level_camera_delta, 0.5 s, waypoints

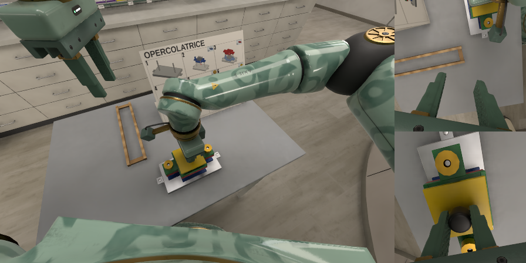R -26 390 196, 1 100 0, -43 0 90, 26. L -177 164 232, 0 100 1, -1 1 -100, 39. Base. Camera 496, 0 81 58, 100 0 0

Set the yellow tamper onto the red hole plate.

R500506501500500500490 L500500500 B500500500
